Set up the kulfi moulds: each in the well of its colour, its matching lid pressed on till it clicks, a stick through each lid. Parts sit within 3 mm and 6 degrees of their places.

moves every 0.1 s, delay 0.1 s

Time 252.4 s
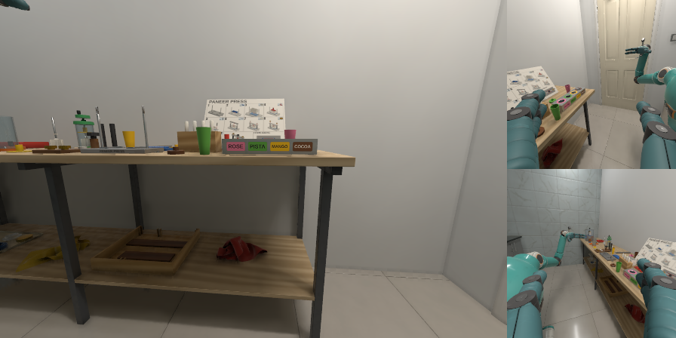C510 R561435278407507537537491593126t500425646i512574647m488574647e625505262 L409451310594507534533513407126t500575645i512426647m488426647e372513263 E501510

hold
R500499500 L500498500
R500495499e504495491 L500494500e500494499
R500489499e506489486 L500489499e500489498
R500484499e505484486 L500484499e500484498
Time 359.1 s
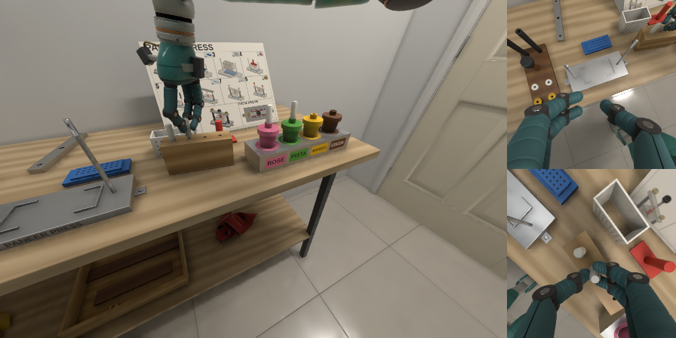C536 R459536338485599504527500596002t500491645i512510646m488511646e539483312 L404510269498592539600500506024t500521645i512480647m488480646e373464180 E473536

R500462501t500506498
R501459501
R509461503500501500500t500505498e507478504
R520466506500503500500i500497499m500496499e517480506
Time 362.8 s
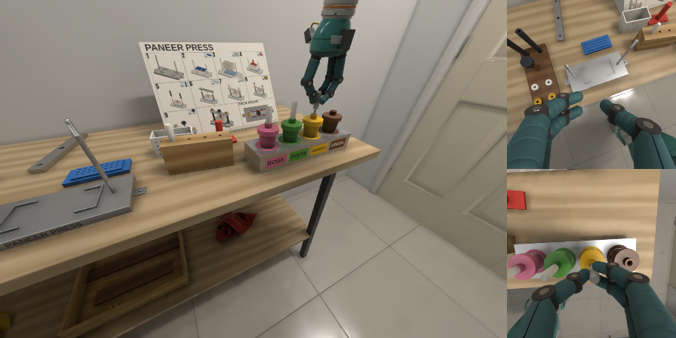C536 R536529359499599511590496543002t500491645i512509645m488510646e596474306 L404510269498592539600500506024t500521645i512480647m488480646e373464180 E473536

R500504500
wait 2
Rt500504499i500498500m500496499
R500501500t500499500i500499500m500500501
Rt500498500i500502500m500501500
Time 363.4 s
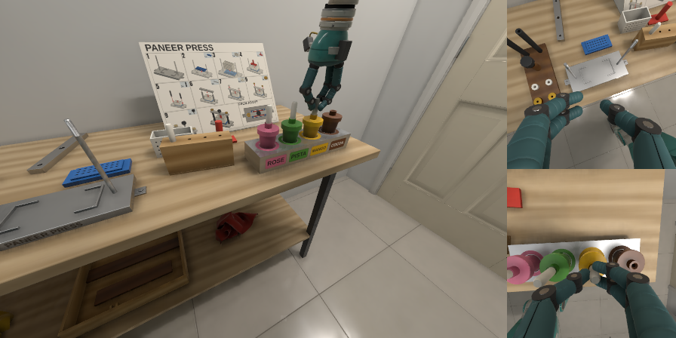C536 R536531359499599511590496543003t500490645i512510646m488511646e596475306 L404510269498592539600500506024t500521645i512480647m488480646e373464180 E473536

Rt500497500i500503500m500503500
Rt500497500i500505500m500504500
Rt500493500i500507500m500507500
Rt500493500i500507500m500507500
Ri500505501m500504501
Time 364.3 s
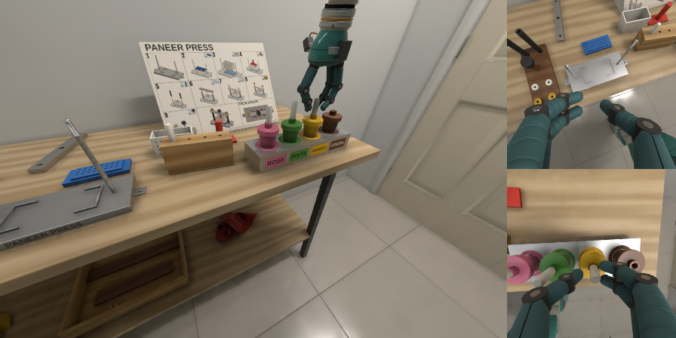C536 R536531359499599511590496543024t500479645i512520647m488520647e596475306 L404510269498592539600500506024t500521645i512480647m488480646e373464180 E473536

R498474500
R487471497500499500500
R475475493500497500500
R462482490500492501500
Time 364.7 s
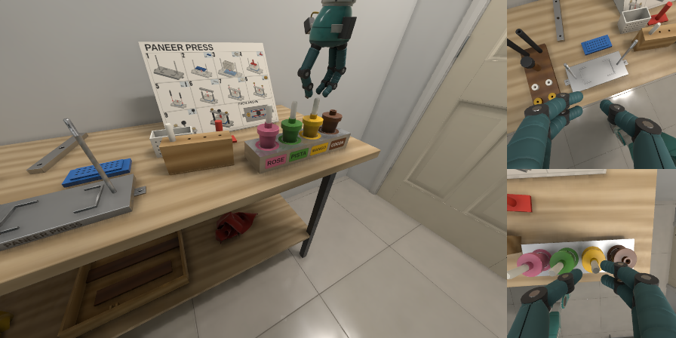C536 R534522358499599511590496544025t500478646i512521647m488521647e595471307 L404510269498592539600500506024t500521645i512480647m488480646e372464180 E473536

R454488488500488502500
R451492487500488501500
R450495486500489501500
R450498486500489501500e465500509
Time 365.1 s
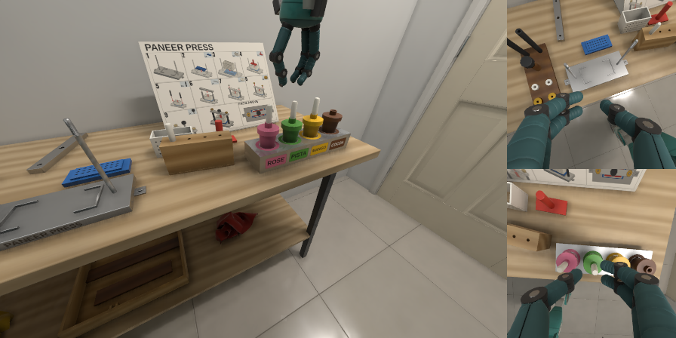C536 R515515353496599511582497557026t500478645i512521647m488521647e583471312 L404510269498592539600500506024t500521645i512480647m488480646e373464180 E473536

R450501486500490502500
R450503486500490502500
R451506487500489501500
R451509487500489501500
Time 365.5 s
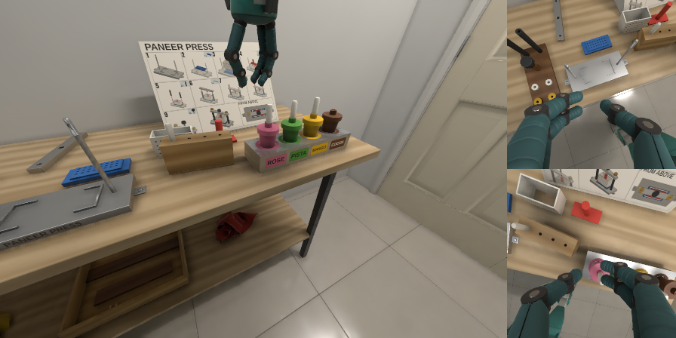C536 R493515347492599510572499569026t500478645i512521647m488521647e566472315 L404510269498592539600500506024t500521645i512480647m488480646e372464180 E473536

R451512486500490502500
R452514487501490502500
R453515487501490501500
R454515487501490501500e461503491
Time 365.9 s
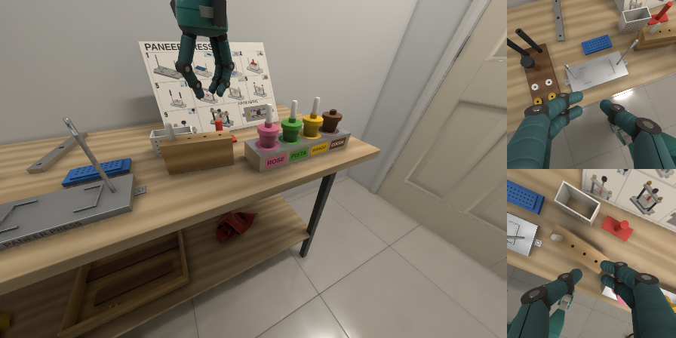C536 R471520341489599509560499580026t500478645i512521647m488521647e548475315 L404510269498592539600500506024t500521645i512480647m488480646e372464180 E473536

R457515488500491502500
R467512491500493502500
R478509494500495501500
R489503498
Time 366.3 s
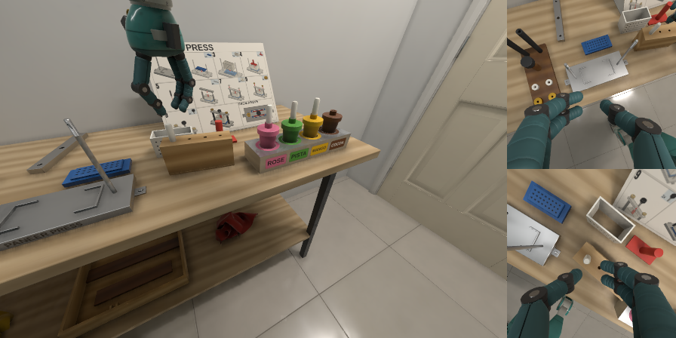C536 R453527336487599507549500587026t500478645i512521647m488521647e532477311 L404510269498592539600500506024t500521645i512480647m488480646e373464180 E473536

hold
R501500500
hold
R500502500t500504500i500495500m500495500
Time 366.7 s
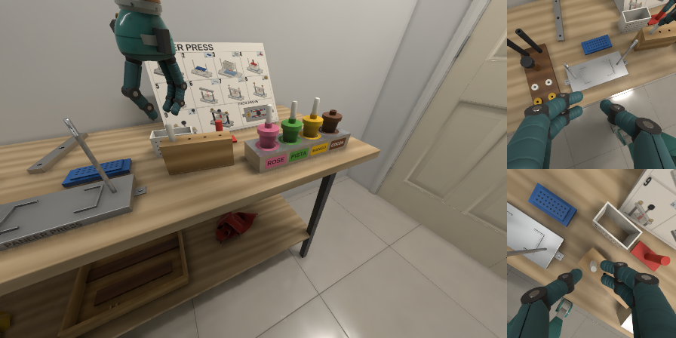C536 R450527335486599507547500588026t500478645i512521647m488521647e530478310 L404510269498592539600500506024t500521645i512480647m488480646e373464180 E473536

R501512500t500505500m500494500
R501522500t500505500i500495500
R501525499500499500500t500505500i500494500m500494500
R501521499t500505500i500495500m500494500
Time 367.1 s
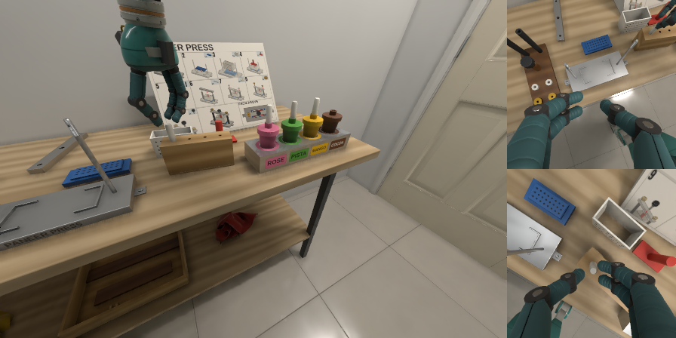C536 R450533335486599507547500588017t500482645i512516647m488516647e530481309 L404510269498592539600500506024t500521645i512480647m488480646e373464180 E473536

R501512499t500505500i500495500
R500503500t500502499i500498499m500497499
R500500500t500506498i500495498m500495498
Rt500507497i500494498m500494498
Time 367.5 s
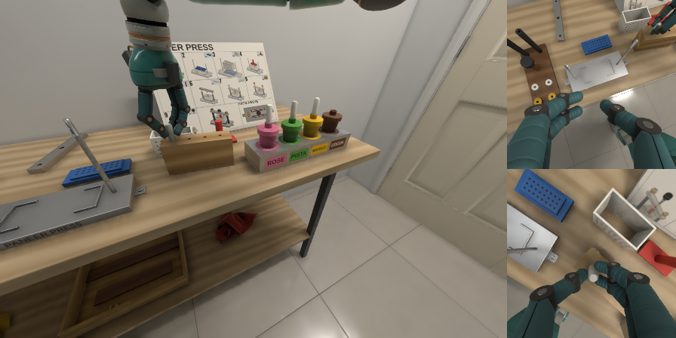C536 R451538335486599507547500588007t500487645i512512647m488511647e531484309 L404510269498592539600500506024t500521645i512480647m488480646e373464180 E473536

Rt500506498m500496498
Rm500496498
Rt500506498i500495498
hold
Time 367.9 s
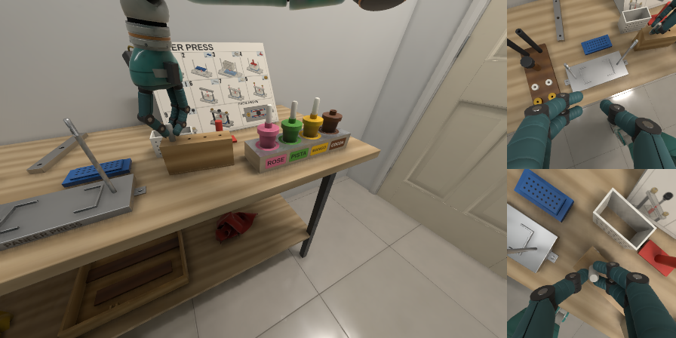C536 R451538335486599507547500588003t500489645i512510646m488509646e531484309 L404510269498592539600500506024t500521645i512480647m488480646e373464180 E473536

Ri500494498
hold
hold
R500497500
R500493500
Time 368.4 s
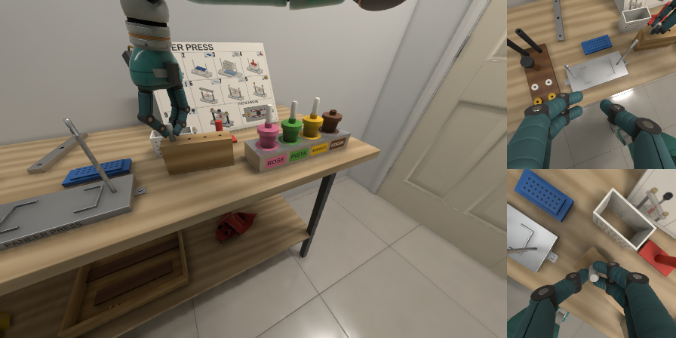C536 R451538335486599507547500588003t500489645i512510646m488508645e531484309 L404510269498592539600500506024t500521645i512480647m488480646e373464180 E473536

R500482500
R500471500
R499462501e499477503
R501460501
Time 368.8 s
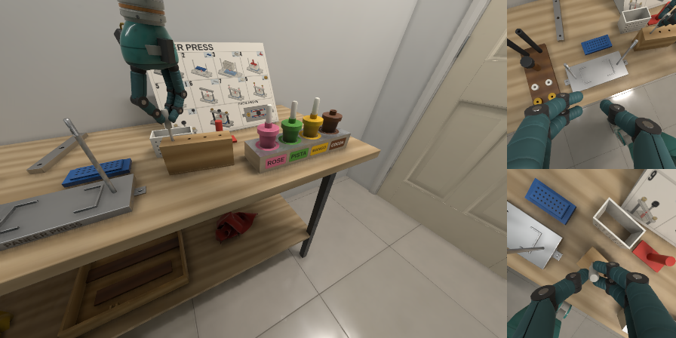C536 R451528335486599507547500588003t500489645i512510646m488508645e531480310 L404510269498592539600500506024t500521645i512480647m488480646e373464180 E473536

R510462504501501501500
R521467507502502504500
R534472510503507506500
R544477512504511506500
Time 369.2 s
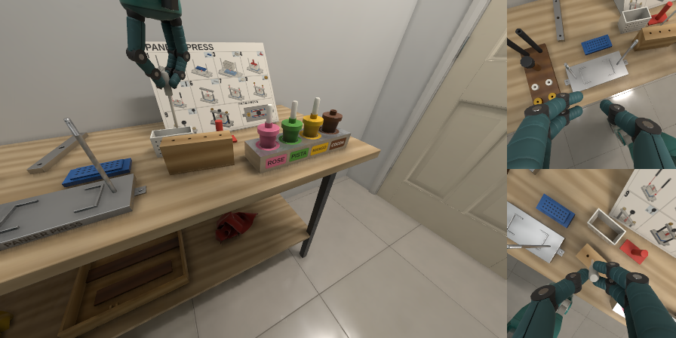C536 R457512337482598510549500587003t500489645i512510646m488508645e536472312 L404510269498592539600500506024t500521645i512480647m488480646e373464180 E473536

R548481514504512506500
R548483514504511506500e554494503
R548484514504510505500
R548484514503510504500
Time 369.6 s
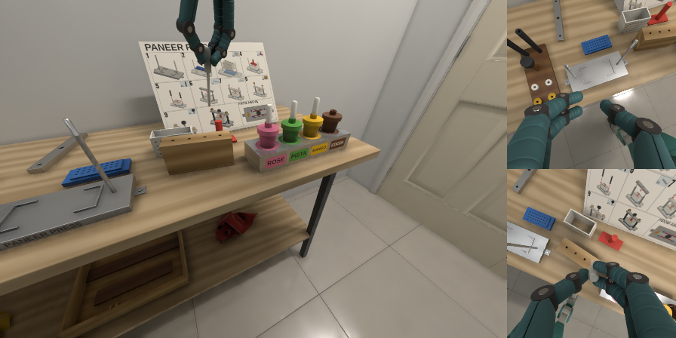C536 R478504343476595521564500577003t500489645i512510646m488508645e560470316 L404510269498592539600500506024t500521645i512480647m488480646e373464180 E473536

R548487515502511503500
R549489515502511501500
R549491515500511500500
R549492515498511499500
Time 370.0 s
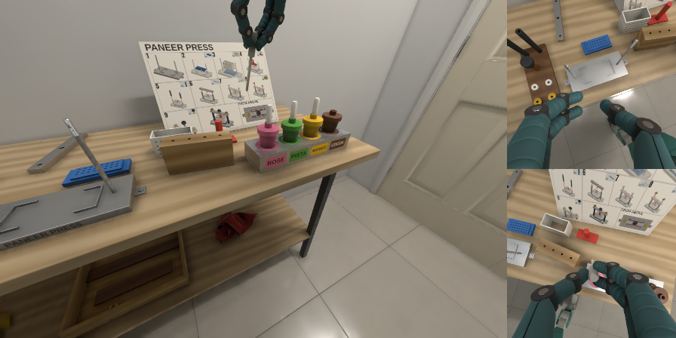C536 R500498350476593528575500566003t500489645i512510646m488508645e580467313 L404510269498592539600500506024t500521645i512480647m488480646e373464180 E473536

R550494516497511497500e529489489
R549496516496510496500
R549498516494510496500m500498500
R550500517493511496500
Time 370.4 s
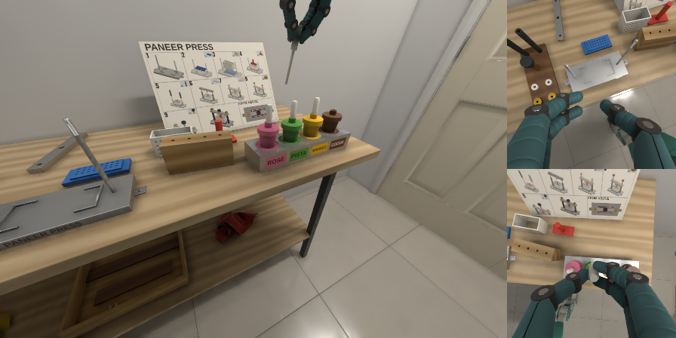C536 R522496357484595526585500553003t500489645i512510646m488508645e593463308 L404510269498592539600500506024t500521645i512480647m488480646e372464180 E473536

R550504517493512496500
R549507516493512496500
R545515514494511497500t500505498
R538524511496508497500
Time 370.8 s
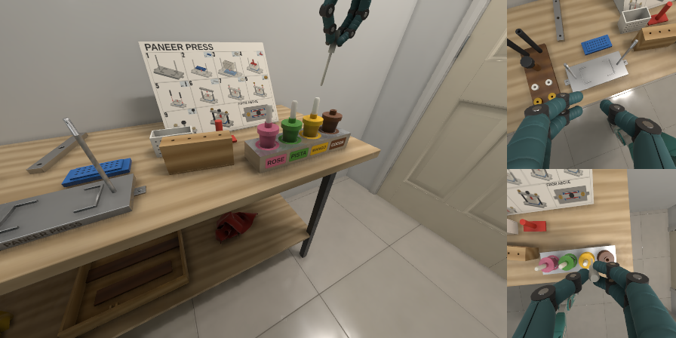C536 R544498364493598517593501537003t500489645i512510647m488509646e600462304 L404510269498592539600500506024t500521645i512480647m488480646e372464180 E473536

R524527507498504498500t500504499
R511524503i500495498
R503514501
Rt500504498i500496498m500499500
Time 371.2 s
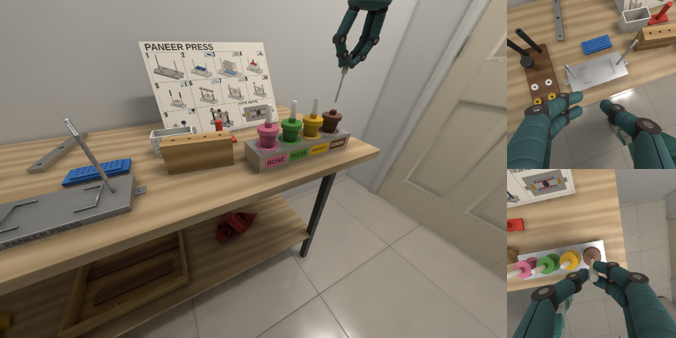C536 R553509366495599515595500531003t500489645i512510646m488509646e604465302 L404510269498592539600500506024t500521645i512480647m488480646e372464180 E473536

Rt500503499
R500500500t500502499i500497499m500500501
R500501500m500499500
R499505500498500499500
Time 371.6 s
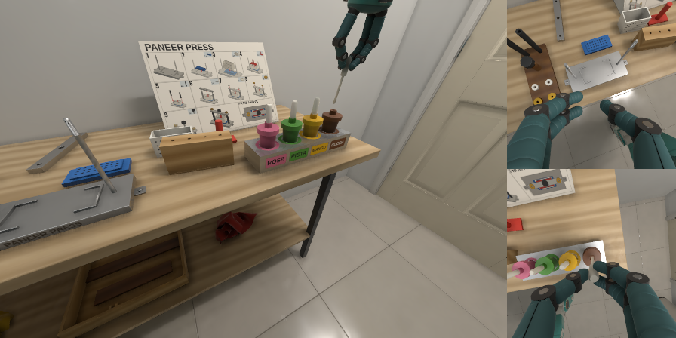C536 R553509366495599515595500532004t500489645i512511646m488509647e604465302 L404510269498592539600500506024t500521645i512480647m488480646e372464180 E473536

R499509500496500498500t500502499i500497499m500500499
R499510500497500499500t500501499
R500509500
R500509499t500503499i500496499m500499500e501500499
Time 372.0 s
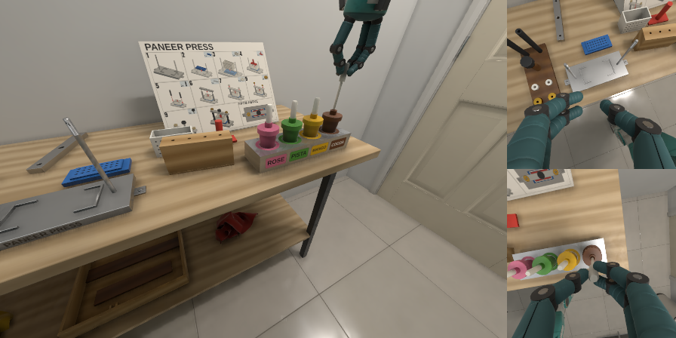C536 R552513366497599511595500532004t500488645i512511647m488509646e602467303 L404510269498592539600500506024t500521645i512480647m488480646e373464180 E473536

R500511499t500506498i500494498m500497499e501500499
R500516500t500508497i500493497m500496498
R500524500t500507497
R500526500t500506498i500494498m500497499
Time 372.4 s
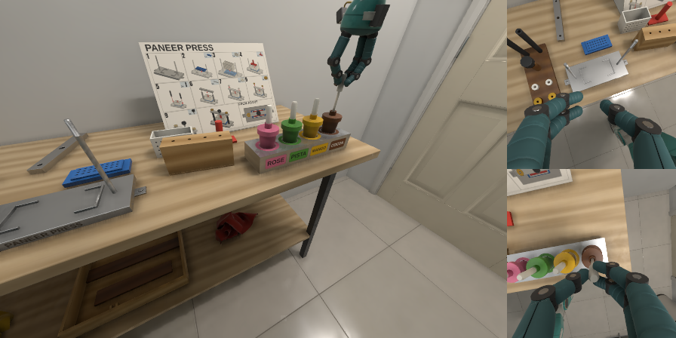C536 R552520366497599511595499531003t500489645i512510646m488508646e603468303 L404510269498592539600500506024t500521645i512480647m488480646e373464180 E473536

R500525500t500505498i500495498m500498500
R500523499
R500519499
R500511500t500504498i500495498
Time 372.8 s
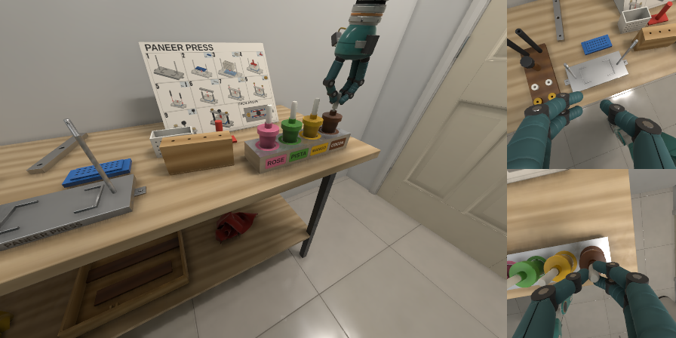C536 R552530366497599511595499531003t500489645i512510646m488509646e603472303 L404510269498592539600500506024t500521645i512480647m488480646e373464180 E473536

Rt500503499i500496499
Rm500499499
R500501500
Rt500502499i500497499m500499500
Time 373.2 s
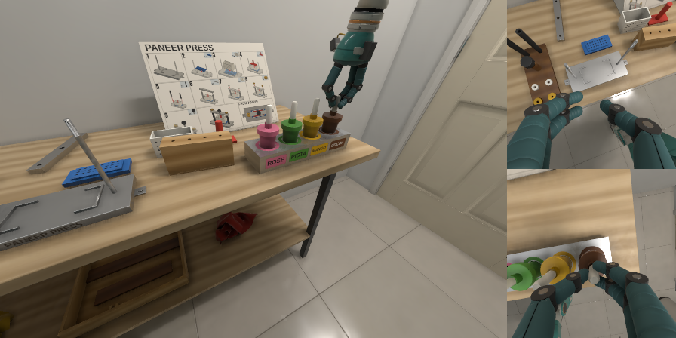C536 R552532366497599511595499531003t500489645i512510647m488509646e603474302 L404510269498592539600500506024t500521645i512480647m488480646e373464180 E473536

R500500500t500501499i500499499m500499500
R500499500t500499500i500501500m500501500
Rt500498500i500503500m500502500
Rt500497500i500504500m500504500
Rt500496500i500505500m500505500
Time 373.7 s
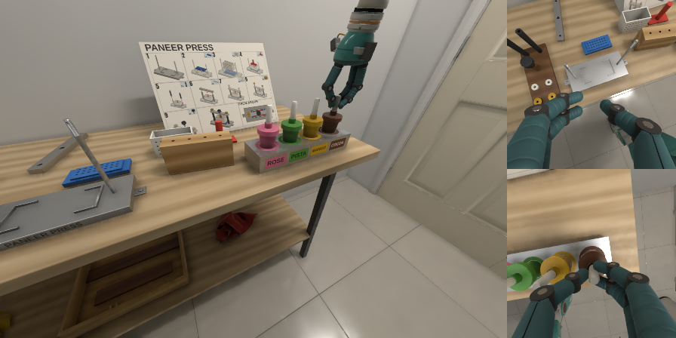C536 R552532366497599511595499531005t500488645i512511647m488509646e603474302 L404510269498592539600500506024t500521645i512480647m488480646e373464180 E473536

Rt500493500i500508500m500509500
Rt500495500i500506500
Rm500505500
Rt500495500i500504500m500505500
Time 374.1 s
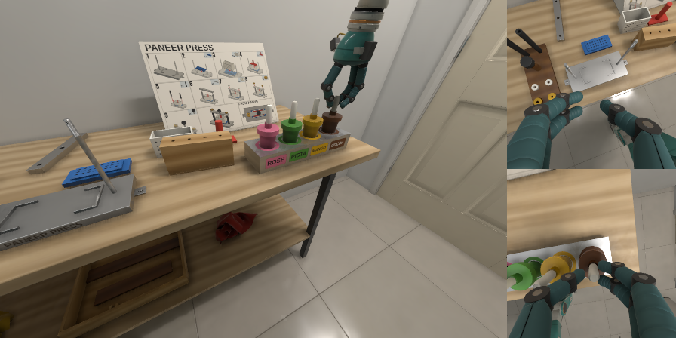C536 R552532366497599511595499531019t500481645i512518646m488517646e603474302 L404510269498592539600500506024t500521645i512480647m488480646e373464180 E473536

R500498500t500487500i500512500m500512500
R500494500t500481500i500518500m500519500
R500485500
R499477498t500491500m500510500
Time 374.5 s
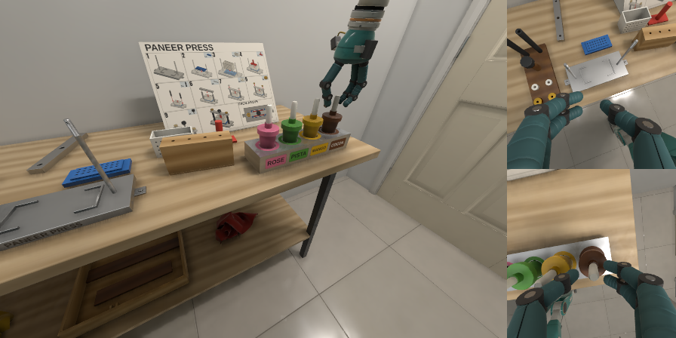C536 R552531366497599511595499531041t500470645i512528647m488528646e603473302 L404510269498592539600500506024t500521645i512480647m488480646e373464180 E473536

R495475490
R492480482501499500500i500502500
R489489476504494502500
R488497471506489504500
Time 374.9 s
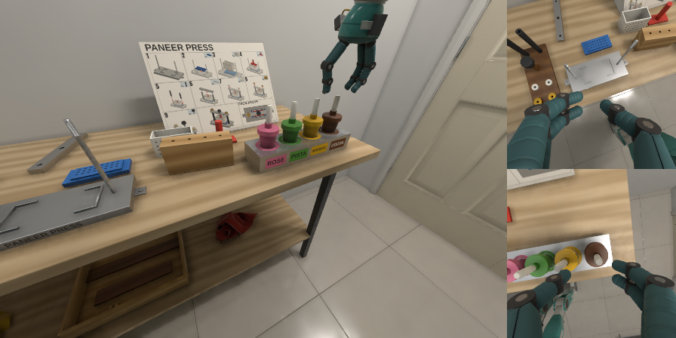C536 R550521362497599512595499532059t500461645i512537646m488538646e605469301 L404510269498592539600500506024t500521645i512480647m488480646e373464180 E473536

R486502466507487505500
R484504463507487505500e520485482
R483505461507487505500e517486483
R483505463506488505500
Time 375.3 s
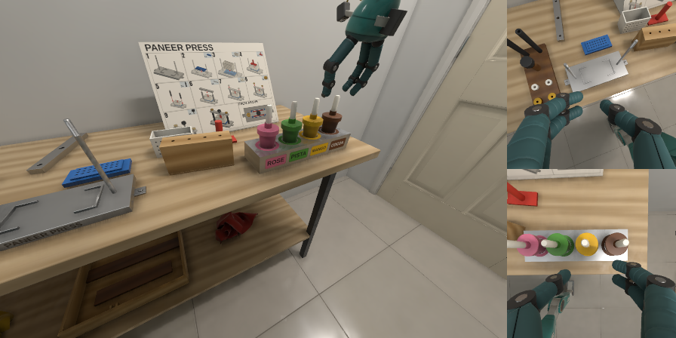C536 R544521348488597522587500549059t500461645i512538647m488538646e614464294 L404510269498592539600500506024t500521645i512480647m488480646e372464180 E473536

R487505471504491504500
R492502481503495503500
R496501491501497501500
R499500498500499500500
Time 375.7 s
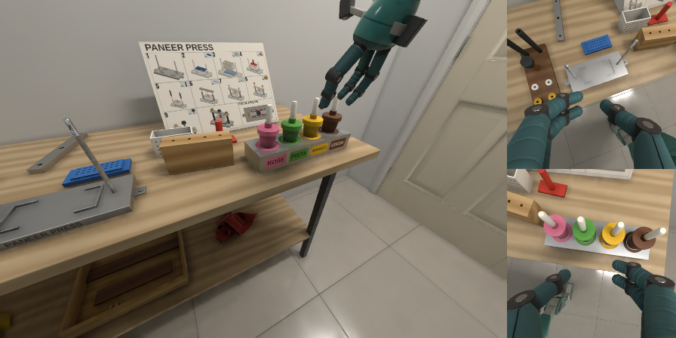C536 R538523335479594527580500560059t500461645i512538647m488538646e619461289 L404510269498592539600500506024t500521645i512480647m488480646e373464180 E473536

hold
R500500500
hold
hold
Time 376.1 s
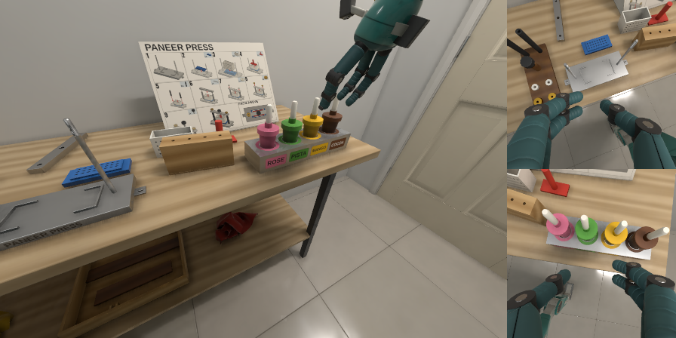C536 R538523334479594527580500561059t500461645i512538647m488538646e619461289 L404510269498592539600500506024t500521645i512480647m488480646e373464180 E473536

hold
hold
hold
hold
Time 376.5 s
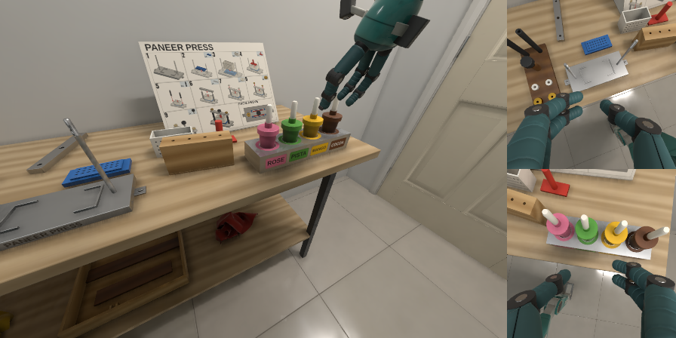C536 R538523334479594527580500561059t500461645i512538647m488538646e619461289 L404510269498592539600500506024t500521645i512480647m488480646e373464180 E473536

done
